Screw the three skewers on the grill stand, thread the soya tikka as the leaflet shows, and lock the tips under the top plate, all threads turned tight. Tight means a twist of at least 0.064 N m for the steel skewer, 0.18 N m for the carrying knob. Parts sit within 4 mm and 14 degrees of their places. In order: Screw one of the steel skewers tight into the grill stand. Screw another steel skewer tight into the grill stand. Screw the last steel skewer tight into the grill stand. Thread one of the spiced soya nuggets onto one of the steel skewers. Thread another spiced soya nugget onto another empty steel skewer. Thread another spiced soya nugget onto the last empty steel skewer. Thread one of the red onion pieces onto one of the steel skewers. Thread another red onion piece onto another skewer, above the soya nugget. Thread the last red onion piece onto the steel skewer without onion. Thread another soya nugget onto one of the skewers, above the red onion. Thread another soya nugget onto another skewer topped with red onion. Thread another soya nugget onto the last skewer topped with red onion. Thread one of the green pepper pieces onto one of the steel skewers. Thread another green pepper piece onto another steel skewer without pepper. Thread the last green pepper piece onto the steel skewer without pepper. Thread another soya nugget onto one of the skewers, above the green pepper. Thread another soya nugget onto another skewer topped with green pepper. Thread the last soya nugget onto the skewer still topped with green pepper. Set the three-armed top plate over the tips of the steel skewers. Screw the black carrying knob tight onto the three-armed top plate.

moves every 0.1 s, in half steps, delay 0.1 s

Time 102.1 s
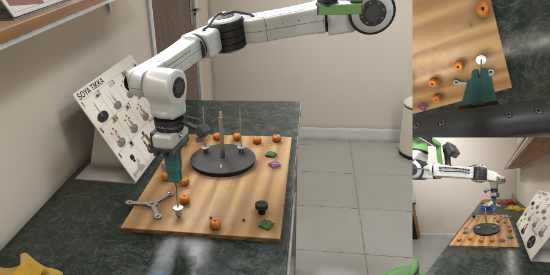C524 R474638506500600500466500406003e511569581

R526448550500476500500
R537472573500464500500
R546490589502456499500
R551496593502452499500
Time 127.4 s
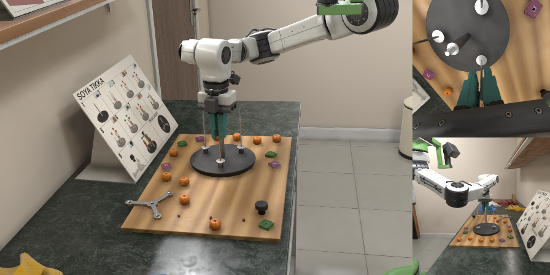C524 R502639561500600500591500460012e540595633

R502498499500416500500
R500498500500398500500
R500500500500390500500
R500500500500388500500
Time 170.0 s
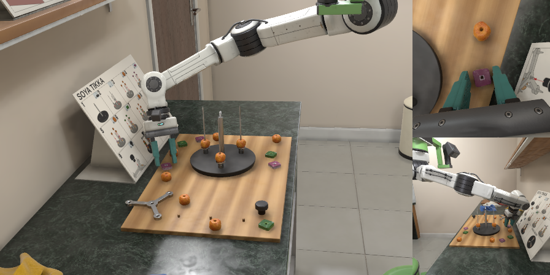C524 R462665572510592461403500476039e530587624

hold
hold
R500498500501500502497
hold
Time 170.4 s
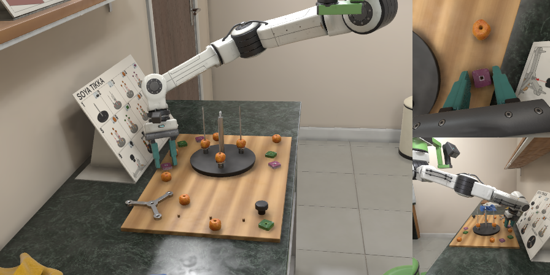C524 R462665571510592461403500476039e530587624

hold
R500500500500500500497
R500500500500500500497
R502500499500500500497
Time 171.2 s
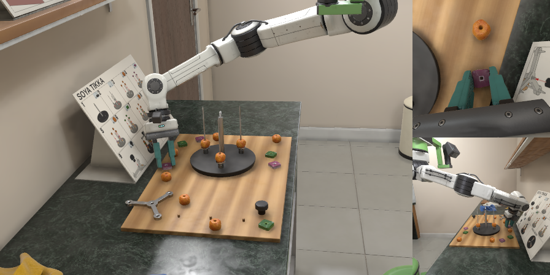C524 R462665571509592461403500476029e530587624

hold
R500500500500500500497
R500500500500500500497
R500500500500500500497
R500500500500500500497
hold
R500500500500500500497
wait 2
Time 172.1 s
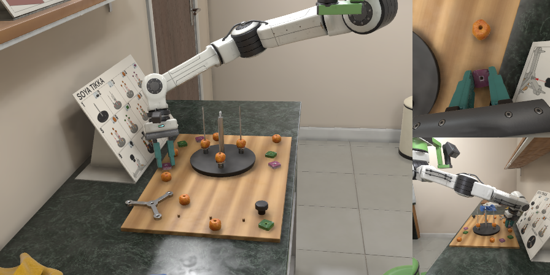C524 R462665571509592461403500476027e530587624

R500484500
R502464499
R503428501500496500500
R508404503500490500500
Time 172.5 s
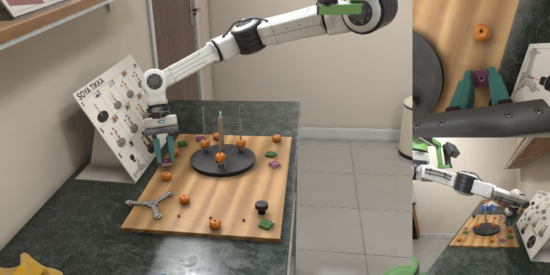C524 R462657571510592461403500475027e530582626

R522394509500478500500
R539400517500464500500
R550416523500450500500
R558434526499440498500
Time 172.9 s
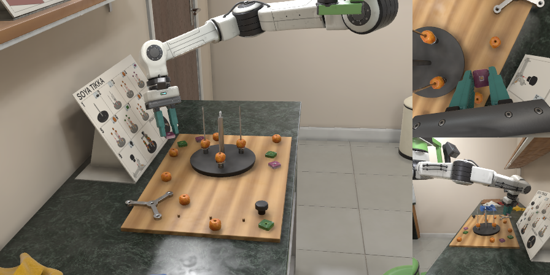C524 R469637575518592465412499453027e532570632

R564444527501436497500
R565446529501434497500
R566448528499434498500
R564450527499436498500
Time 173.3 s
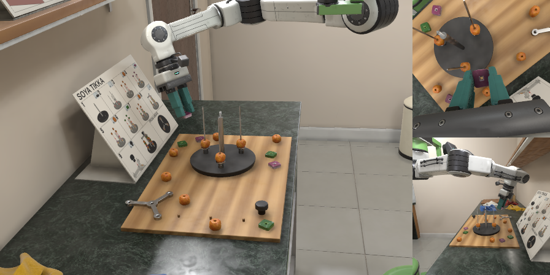C524 R483625581532592477443500418027e534562636

R553458524500446500500
R542472518500458500500
R526494512499472498500
R513512505501486497500
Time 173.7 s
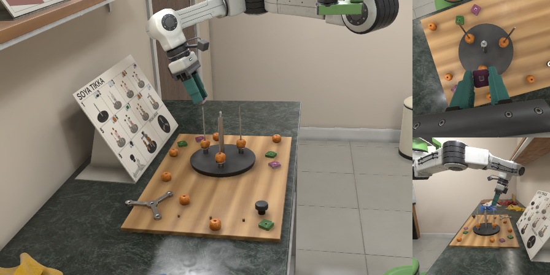C524 R491619585537592488469500405027e537558639

R505514502
hold
hold
hold
R500510500
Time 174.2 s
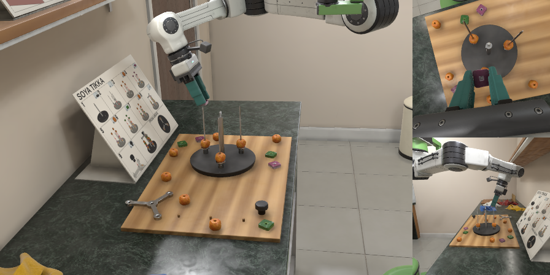C524 R492621585539592489473500404027e537558639

R500520500
R502526499
R502530499
R500546500
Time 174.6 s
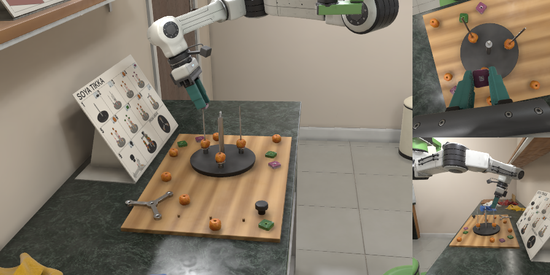C524 R492626585539592489473500404027e536561639

R500566500
R499584498
R500590500
R500576500
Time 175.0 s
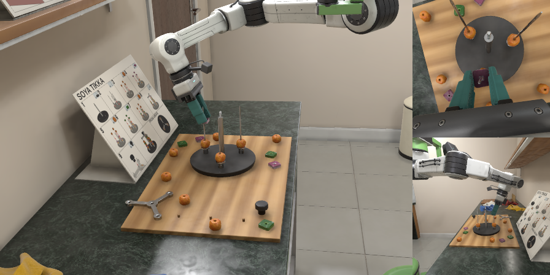C524 R492641585539592489473500404027e536571637

R500552500499500503512
R500524500
hold
R500500500500500500500
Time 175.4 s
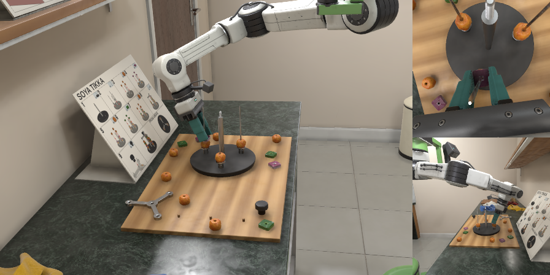C524 R492650585538592489473500404031e536575636

hold
hold
hold
hold
R496486502
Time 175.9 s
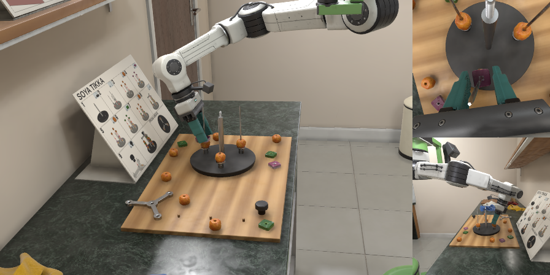C524 R492650585538592489473500404039e536575636

R488476503
R472474511500502500500
R463482520500506500500
R471494531500522500500
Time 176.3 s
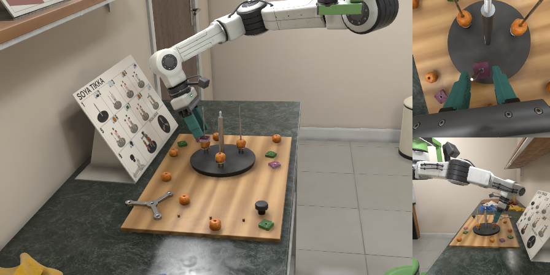C524 R487646587538592488471500404039e534572635

R488504545500538500500
R501512559500552500500
R506516568500562500500
R507518572500566500500
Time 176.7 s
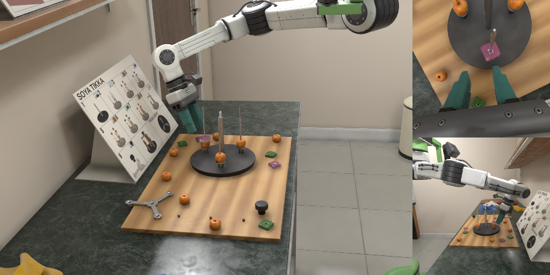C524 R486647597533592478445500417039e539574640

R505518573500566500500
R506516568500562500500
R505514562500556500500
R503510545500542500500
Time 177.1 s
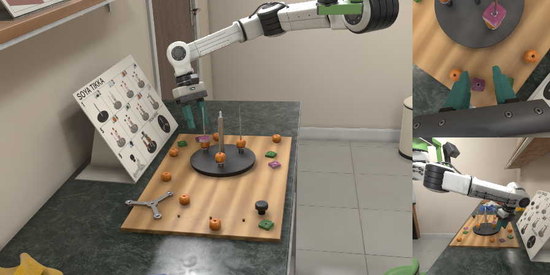C524 R487651612520592465413500451039e552578649

R502506528500526500500
R501502513500512500500
hold
hold
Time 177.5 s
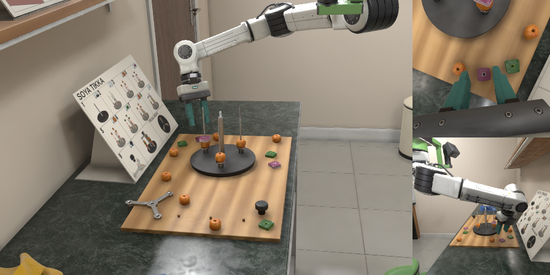C524 R487652617513592462406500467039e558579653

hold
R499508498500506500500
R499518498500512500500
R499540498500514500500
R499556498500512500500
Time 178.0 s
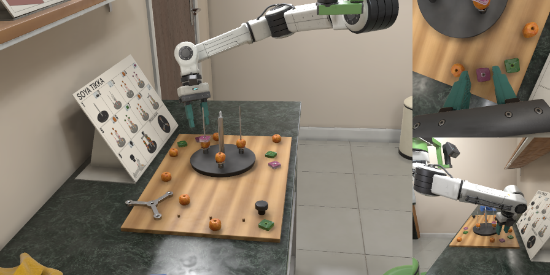C524 R487655617511592461404500472039e559582653

R499552498
R500536500
R500518500503500501500
hold
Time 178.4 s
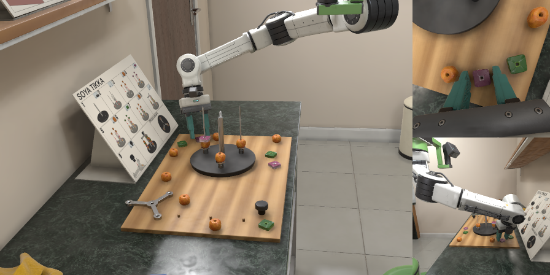C524 R487665617510592461403500476039e559587651

hold
R501500502500500500497
hold
hold
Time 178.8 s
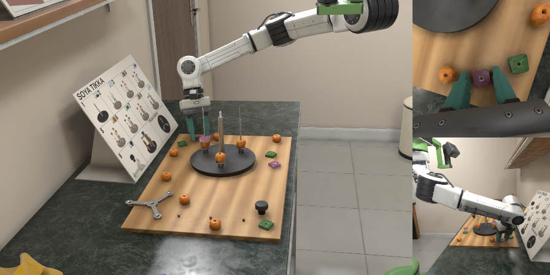C524 R487665617510592462403500476039e559587651

hold
R499498498500500500497
R499498498500500500497
hold
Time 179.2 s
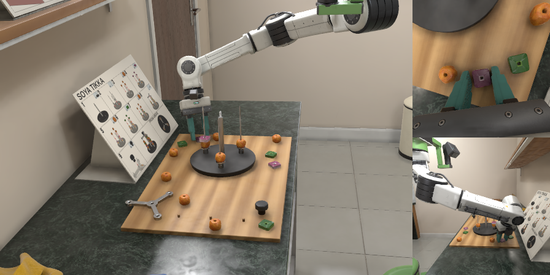C524 R487665617510592462403500476033e559586651

R500500500500500500497
hold
R500500500500500500497
hold
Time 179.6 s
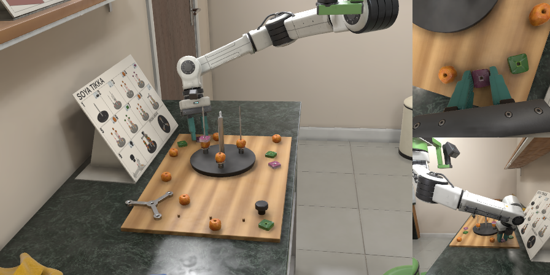C524 R486665617510592462403500476029e559587651

R502498499500500500497
hold
R500500500500500500497
R500500500500500500497
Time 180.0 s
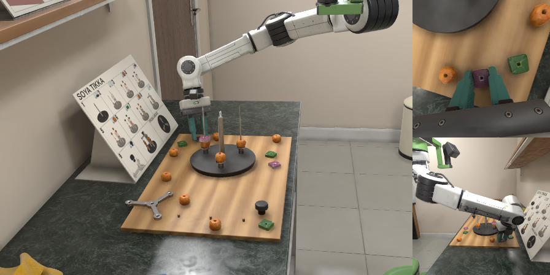C524 R486665617510592462403500476028e559586651

R500500500500500500497
R500498500500500500497
hold
R500500500500500500497
hold
R502490499
R502474499
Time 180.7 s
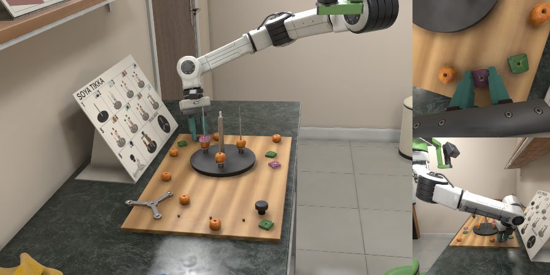C524 R487664617510592462403500476027e559586651

R510452489
R526430470500498500500
R545416450500496500500
R560412434498494501500
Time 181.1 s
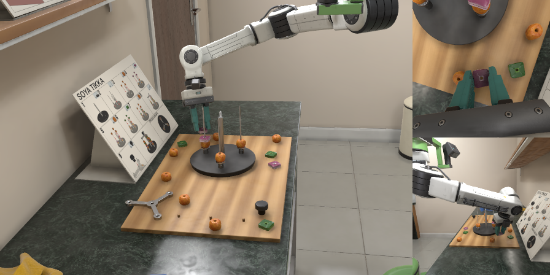C524 R492651611510592462403500475027e563579656

R566412425497494499500
R570412423499494498500
R569412421499494498500
R570412423499494498500
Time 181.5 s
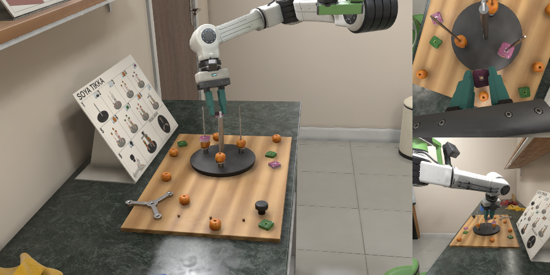C524 R506633595511592462404500470027e569568660

R563422431499494498500
R552438442
R535464457498496501500
R521494475
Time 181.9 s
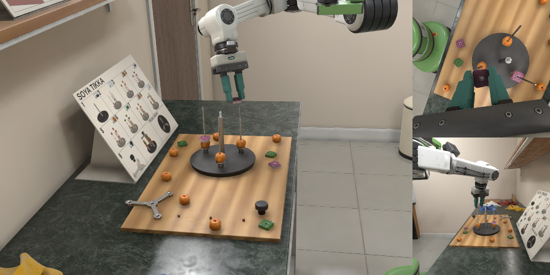C524 R517620583512592463405500467027e570561661

R510510489
R503508496499500498500
hold
hold
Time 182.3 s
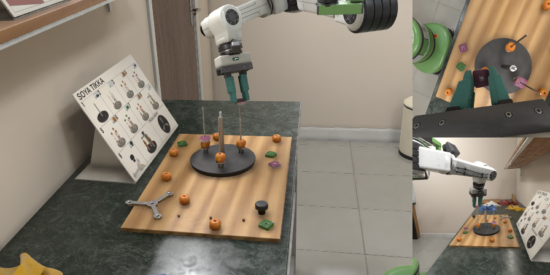C524 R518621581513592462406500467027e570562661

hold
R500508500
R500518500
R499526498
R499530498
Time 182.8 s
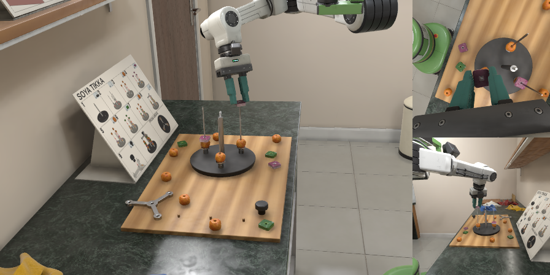C524 R518624581513592462406500467027e570564661

R500548500
R501568502
R500586500
R500590500
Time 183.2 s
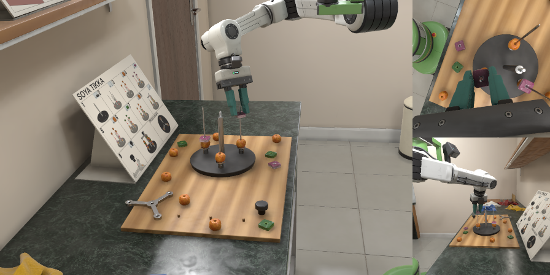C524 R518633581513592462406500467027e569569660

R500574500
R500548500500500500512
R500524500
hold
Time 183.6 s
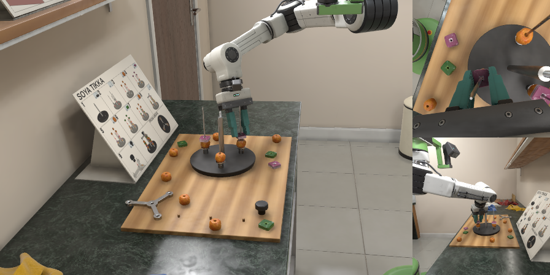C524 R518649581514592462406500467027e569578658

hold
hold
hold
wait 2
R500482500
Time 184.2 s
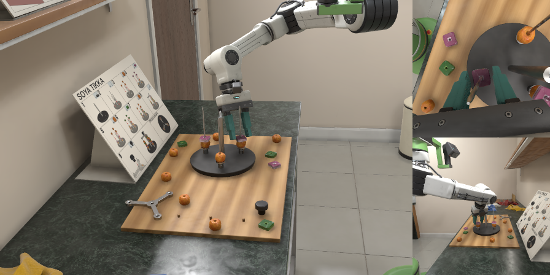C524 R518650581513592462406500467039e569578658

R500458500
R500420500
R500390500503500501500
R502376499511500504500
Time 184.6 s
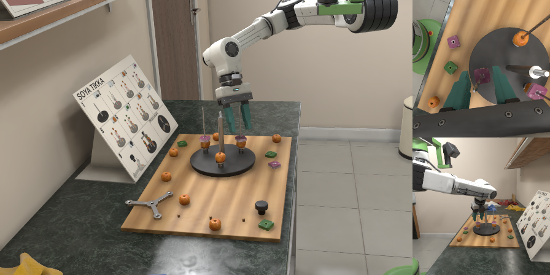C524 R518638581513592462406500467039e569569660

R502382499521500508500
R506406495536498512500
R517438490547496515500
R535486475543494515500
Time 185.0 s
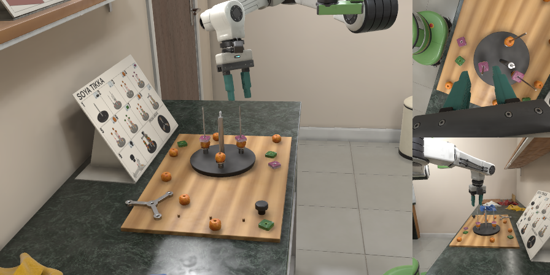C524 R519616581507598482406500466039e562545656

R551528463529492511500
R566566451514490507500
R573588448503488501500
R569602450489488494500
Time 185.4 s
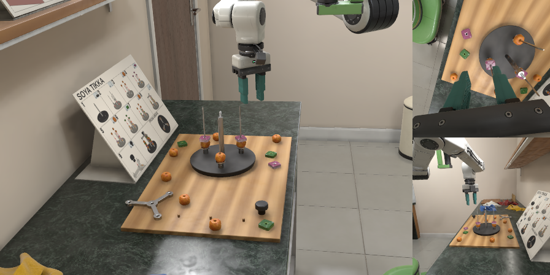C524 R530624572499600500408500460039e550544648

R557604458477490489500
R538598473463494482500
R520584486454498477500
R505560496460500481500
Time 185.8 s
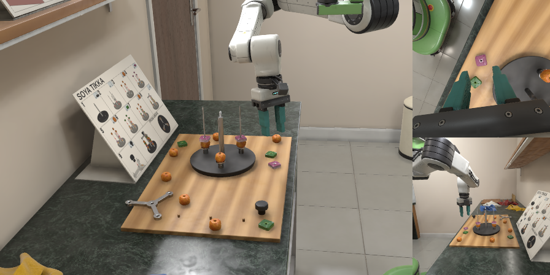C524 R541645565510598481411500455039e557566654

R499538498473500489500
R500518500486500493500
hold
hold
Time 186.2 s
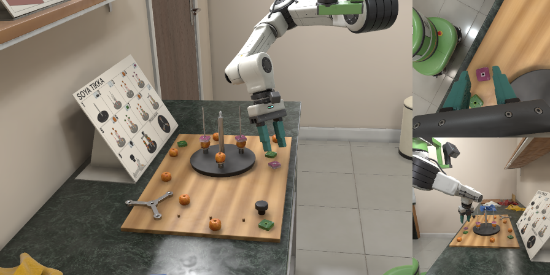C524 R541652564518592464411500455039e564574657

hold
hold
R498508501500506500500
R498520501500512500500
R500538500500512500500
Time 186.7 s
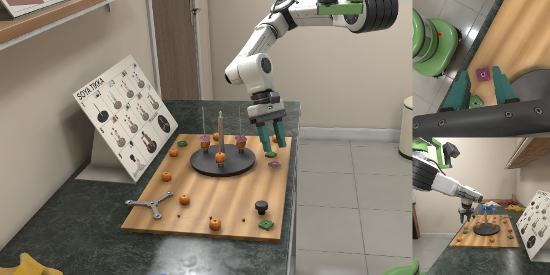C524 R541654565517592464410500457039e565576657

R500550500500508500500
R499548498
R500536500
R500518500
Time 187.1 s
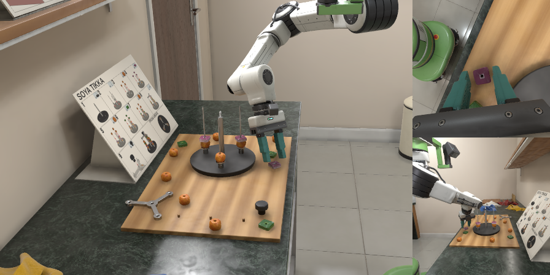C524 R541663564515592463408500462039e566582656

R501506502
hold
R500500500501500502497
hold
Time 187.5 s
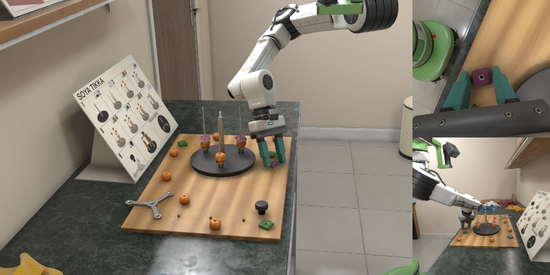C524 R541665565515592463408500462039e566582656

hold
hold
R500498500500500500497
hold
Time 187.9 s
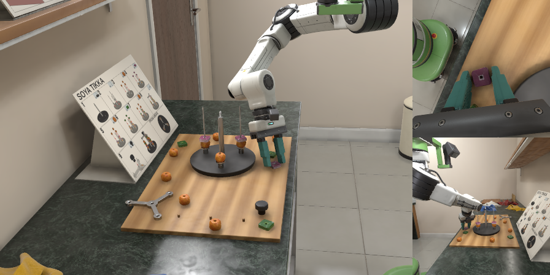C524 R541665565515592463408499462034e566582656

R502500499500500500497
hold
R500500500500500500497
hold
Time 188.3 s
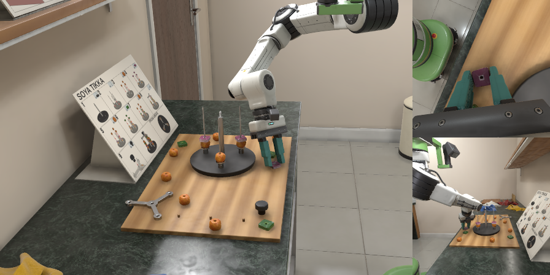C524 R541665565515592463408499462031e566582656

R500498500500500500497
hold
R500500500500500500497
R500500500500500500497
R500500500500500500497
R500498500500500500497
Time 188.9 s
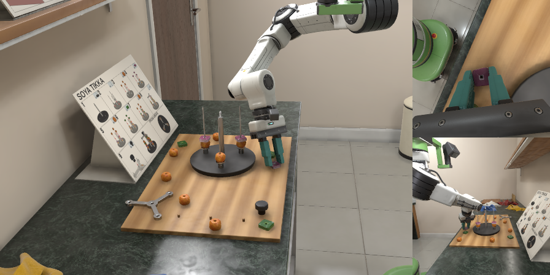C524 R541665565515592463408499462027e566582656

hold
R500500500500500500497
R502492499
R502476499
R500446500
R500412500
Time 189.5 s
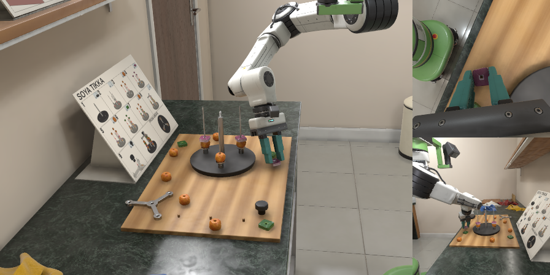C524 R541659565515592463408499462027e565578657

R500388500
R500374500
R490376498499492498500
R479386497499480498500
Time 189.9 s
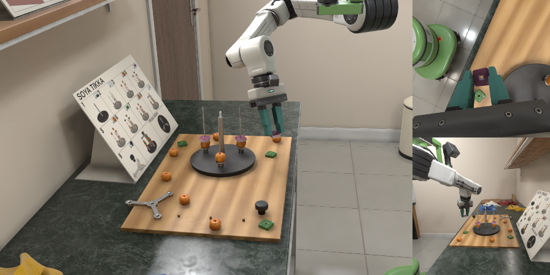C524 R541637565515592464408499461027e566566659

R460414495499464498500
R441446492500448500500
R427472490500438500500
R422490490500432500500
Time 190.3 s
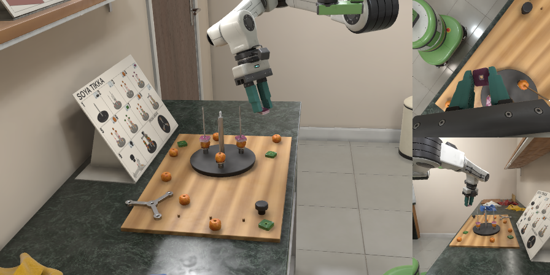C524 R529621563527592471427500432027e553556652

R422498490500430500500
R422502490500430500500
R423502492500432500500
R427502495500436500500
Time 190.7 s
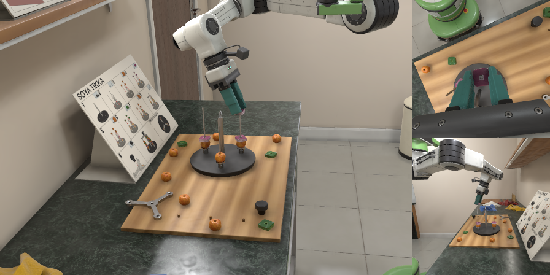C524 R512621562538592488469500405027e535558637

R440500495501448502500
R459500497501464502500
R477500498501478502500
hold
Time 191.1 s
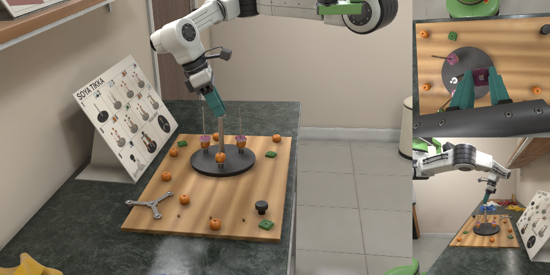C524 R503621561540592498497500400027e528557629

hold
hold
R498508501
R498518501
